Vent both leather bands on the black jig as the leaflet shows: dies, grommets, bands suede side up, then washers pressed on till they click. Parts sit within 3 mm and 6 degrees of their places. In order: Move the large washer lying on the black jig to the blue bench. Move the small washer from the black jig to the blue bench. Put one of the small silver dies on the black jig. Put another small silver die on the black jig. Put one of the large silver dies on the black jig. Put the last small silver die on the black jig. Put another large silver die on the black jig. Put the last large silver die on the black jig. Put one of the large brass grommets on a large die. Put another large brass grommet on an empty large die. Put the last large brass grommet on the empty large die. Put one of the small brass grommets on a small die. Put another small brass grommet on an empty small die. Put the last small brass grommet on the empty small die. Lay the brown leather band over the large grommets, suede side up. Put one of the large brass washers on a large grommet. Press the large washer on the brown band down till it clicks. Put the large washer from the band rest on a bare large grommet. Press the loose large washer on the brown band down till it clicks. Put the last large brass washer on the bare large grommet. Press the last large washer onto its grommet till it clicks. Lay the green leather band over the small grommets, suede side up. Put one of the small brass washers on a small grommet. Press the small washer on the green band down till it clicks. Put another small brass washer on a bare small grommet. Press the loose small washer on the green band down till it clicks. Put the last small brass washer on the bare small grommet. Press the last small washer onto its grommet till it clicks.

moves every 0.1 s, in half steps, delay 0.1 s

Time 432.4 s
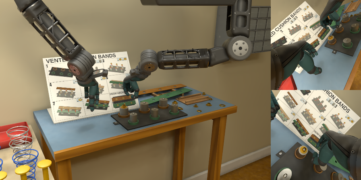C518 R497607537498600503442496581010t517529606i518564607m506543573r490540565e603547516 L459602501500600500499500400051t515486625i524420625m507420625r490460566e410478463

R496498498
R522496514500510500500
R560492538500526500500
R590494554500536500500
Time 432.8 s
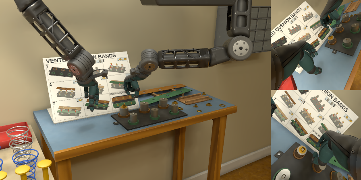C518 R499606539498600503446496584010t517529606i518565607m506543574r490540566e604547516 L459602501500600500499500400051t515486625i524420625m507420625r490460566e410478463

R595496558500538500500
R592500559500538500500e555492494
R592500559500538500500e550490496
R594500560500538500500e546488495
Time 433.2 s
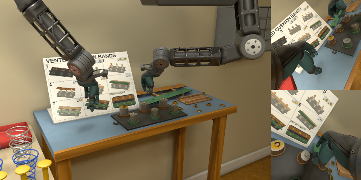C518 R519606551499600503471497596010t517529606i518565607m506543574r490540566e616545514 L459602501500600500499500400051t515486625i524420625m507420625r490460566e410478463

R592500559500538500500e543488493
R592500559501540498500e538488493
R592500559501540498500
R590510558500538500500
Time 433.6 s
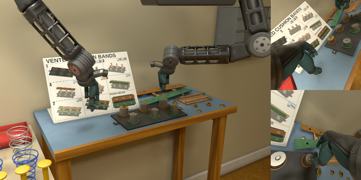C518 R538606564500600503498497600010t517529606i518565607m506543574r490540566e625543513 L459602502500600500499500400051t515486625i524420625m507420625r490460566e410478463

R588522557500538500500
R574544549501538498500
R556570536501538498500e485508504
R531574523502532501500
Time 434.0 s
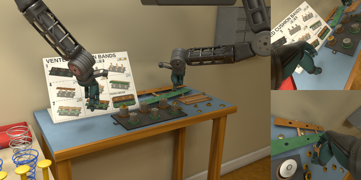C518 R556615575501600503529497596010t517529606i518565607m506543574r490540566e628542512 L459602501500600500499500400051t515486625i524420625m507420625r490460566e410479463

R514558513502522501500
R504534502500512500500
R500516500
hold
